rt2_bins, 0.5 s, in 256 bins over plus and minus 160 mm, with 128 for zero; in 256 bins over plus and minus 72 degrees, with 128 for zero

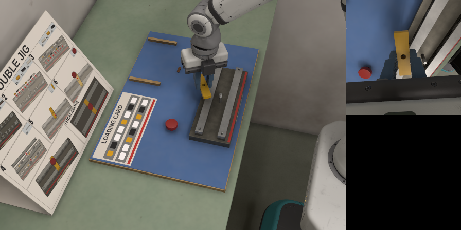R 498 -78 86, 1 0 -100, -84 -55 0, 21. Camera 269 738 991, 23 -59 -77, -94 -33 -3

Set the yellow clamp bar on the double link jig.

0 104 128 133 128 127 186 254
